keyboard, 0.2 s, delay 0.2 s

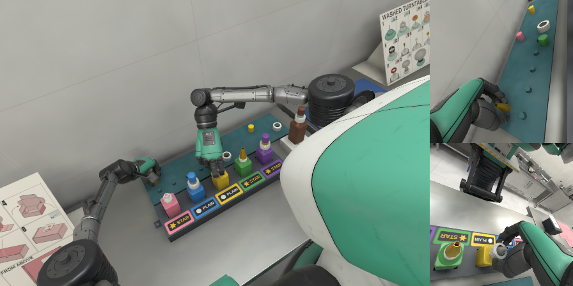R -52 646 476, 2 100 0, 6 0 -100, 27, tips 15 25 124, 24 68 125, 6 67 125, -10 42 56, -22 42 51. L -291 751 510, 0 100 0, -26 0 -97, 13, tips 16 -33 124, 24 -61 125, 6 -61 126, -10 -40 65, -21 -39 59. Base. Camera 776, -7 74 66, 100 10 0

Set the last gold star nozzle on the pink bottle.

R> r1 e23 x15 L> d4 r24 s5 x13 ring 0 0 -2 little 1 -1 -2
